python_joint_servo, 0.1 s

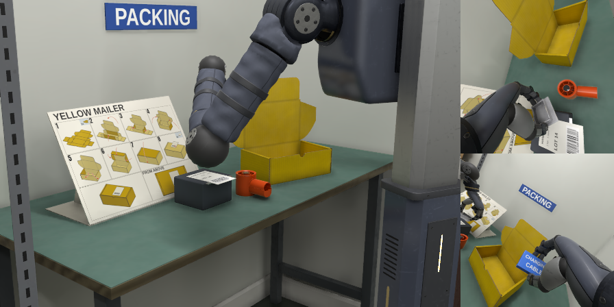R joints 99 87 -123 122 -16 9 96, 466 -235 281, 32 44 -84, 62 56 54, 34, tips 15 22 124, 24 71 126, 6 71 125, -10 43 56, -22 42 51. L joints 7 33 -8 124 37 -95 0, 422 247 153, -18 12 -98, -87 44 21, 44, tips 14 -17 124, 24 -75 126, 7 -76 125, -10 -43 56, -22 -41 51. Torso joints 759. Base. Camera -952 845 486, 88 -41 -23, -42 -91 0
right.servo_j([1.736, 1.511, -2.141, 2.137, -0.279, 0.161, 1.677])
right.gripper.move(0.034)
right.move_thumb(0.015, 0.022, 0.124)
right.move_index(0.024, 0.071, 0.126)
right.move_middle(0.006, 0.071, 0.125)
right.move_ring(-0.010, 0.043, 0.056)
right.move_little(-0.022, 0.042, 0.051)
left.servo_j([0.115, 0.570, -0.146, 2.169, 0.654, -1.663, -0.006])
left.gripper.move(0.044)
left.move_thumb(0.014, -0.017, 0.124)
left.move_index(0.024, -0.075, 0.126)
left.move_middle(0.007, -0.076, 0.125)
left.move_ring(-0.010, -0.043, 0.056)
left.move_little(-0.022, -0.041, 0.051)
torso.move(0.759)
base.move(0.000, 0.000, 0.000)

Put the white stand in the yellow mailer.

right.servo_j([1.999, 1.370, -2.474, 2.123, -0.554, 0.014, 2.048])
right.gripper.move(0.020)
right.move_thumb(0.016, 0.039, 0.120)
right.move_index(0.023, 0.063, 0.124)
right.move_middle(0.006, 0.063, 0.122)
right.move_ring(-0.011, 0.042, 0.056)
left.servo_j([0.176, 0.498, -0.261, 2.144, 0.557, -1.631, 0.019])
left.gripper.move(0.029)
left.move_thumb(0.016, -0.035, 0.121)
left.move_index(0.023, -0.065, 0.124)
left.move_middle(0.006, -0.068, 0.123)
left.move_ring(-0.010, -0.044, 0.056)
left.move_little(-0.021, -0.041, 0.051)
